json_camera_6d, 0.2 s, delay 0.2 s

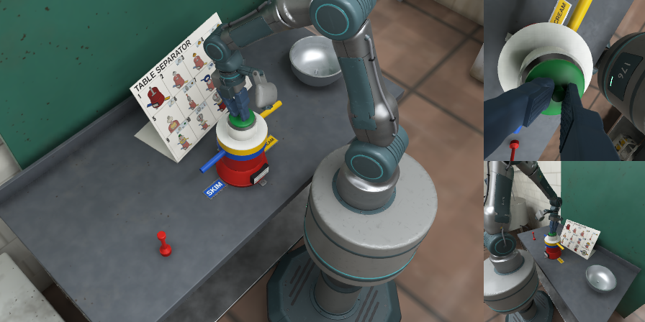R 5 -132 1520, 21 66 72, 81 29 -51, 14. Base. Camera 1442, 0 -57 -82
{"arm": {"position": [0.005, -0.132, 1.520], "rotation": [0.542, -0.692, 0.476, 0.813, 0.288, -0.506], "gripper": 0.014}, "base": [0.000, 0.000, 0.000]}

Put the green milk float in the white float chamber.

{"arm": {"position": [0.005, -0.117, 1.539], "rotation": [0.542, -0.688, 0.482, 0.812, 0.283, -0.510], "gripper": 0.009}, "base": [0.000, 0.000, 0.000]}
